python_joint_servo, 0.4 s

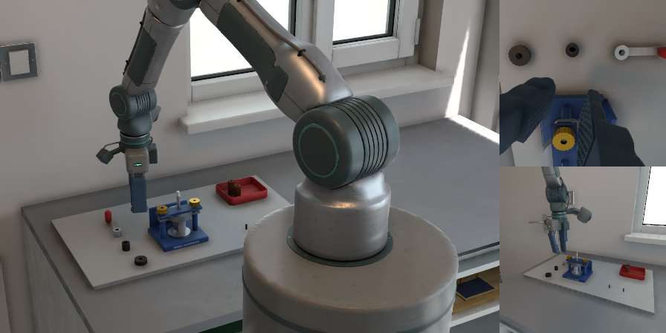R joints -13 56 91 -4 29 123, 628 128 123, 6 -2 -100, 96 -29 6, 26. Torso joints 370. Base. Camera -915 680 977, 80 -43 -43, -47 -88 1
arm.servo_j([-0.226, 0.986, 1.590, -0.072, 0.511, 2.149])
arm.gripper.move(0.026)
torso.move(0.370)
base.move(0.000, 0.000, 0.000)

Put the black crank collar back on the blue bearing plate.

arm.servo_j([-0.272, 1.138, 1.473, -0.034, 0.489, 2.108])
